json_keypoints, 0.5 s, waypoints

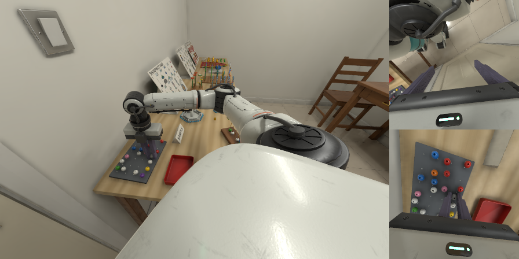R 469 -309 24, 0 0 -100, -88 -47 0, 17. L 195 285 290, 0 0 -100, 0 100 0, 128. Base. Head -60 39. Camera 113 -74 487, 39 -67 -63, -87 -50 0
{"right": {"points": [468.9, -309.2, 143.9, 484.9, -300.6, 23.9, 452.2, -317.9, 24.0]}, "left": {"points": [194.8, 284.7, 410.0, 194.8, 358.7, 290.0, 194.8, 210.7, 290.0]}, "base": [0.0, 0.0, 0.000], "head": [-1.045, 0.688]}

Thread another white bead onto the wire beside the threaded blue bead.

{"right": {"points": [449.1, -326.7, 204.7, 463.8, -318.7, 84.7, 434.0, -335.0, 84.7]}, "left": {"points": [194.6, 284.9, 409.9, 194.6, 358.9, 289.8, 194.6, 210.9, 289.9]}, "base": [0.0, -0.1, 0.000]}
